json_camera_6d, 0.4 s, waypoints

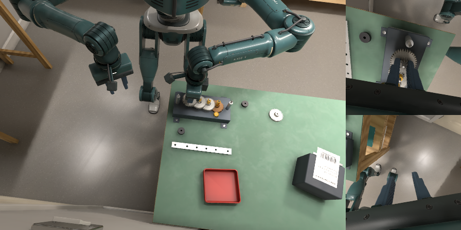R -181 -91 665, -5 43 90, -89 38 -23, 37. L 66 -66 747, -4 42 91, 11 -90 42, 15. Base. Camera 735, 5 -42 -91
{"right": {"position": [-0.181, -0.091, 0.665], "rotation": [0.445, 0.819, -0.362, -0.894, 0.384, -0.230], "gripper": 0.037}, "left": {"position": [0.066, -0.066, 0.747], "rotation": [-0.993, -0.119, 0.009, 0.112, -0.899, 0.423], "gripper": 0.015}, "base": [0.000, 0.000, 0.000]}

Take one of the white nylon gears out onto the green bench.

{"right": {"position": [-0.180, -0.091, 0.665], "rotation": [0.445, 0.819, -0.362, -0.894, 0.385, -0.230], "gripper": 0.037}, "left": {"position": [0.069, -0.076, 0.713], "rotation": [-0.993, -0.120, 0.003, 0.110, -0.899, 0.424], "gripper": 0.009}, "base": [0.000, 0.000, 0.000]}
